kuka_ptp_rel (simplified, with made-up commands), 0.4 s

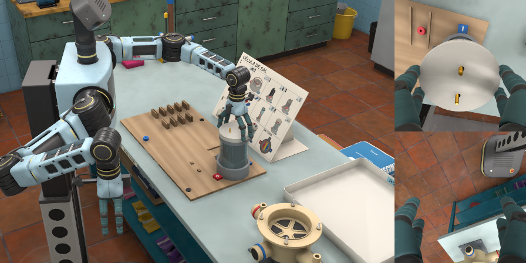R joints 109 147 -80 136 -86 115 79, 132 -491 318, 0 0 -100, 0 100 0, 112, tips 19 -66 131, 19 66 131, -19 66 131, -19 -66 131. L joints 87 16 -94 66 -90 84 -3, 556 72 204, -1 0 -100, 60 -80 0, 108, tips 20 61 131, 19 -63 131, -19 -63 131, -19 61 132. Torso joints 825. Base. Camera 248 -1570 1248, 8 84 -53, 100 -10 0

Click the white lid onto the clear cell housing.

R: PTP_REL {A1 0.01, A2 0.07, A3 0.03, A4 0.01, A5 0.00, A6 0.01, A7 -0.06}
L: PTP_REL {A1 0.02, A2 0.05, A3 0.00, A4 0.12, A5 -0.01, A6 0.00, A7 0.07}
L: GRIP(111.7)
L: SET_thumb({thumb_x -0.9, thumb_y 20.4, thumb_z -6.8})
L: SET_index({index_x 0.0, index_y -22.9, index_z -8.4})
L: SET_middle({middle_x 0.0, middle_y -23.4, middle_z -8.8})
L: SET_ring({ring_x 0.0, ring_y 23.5, ring_z -8.2})
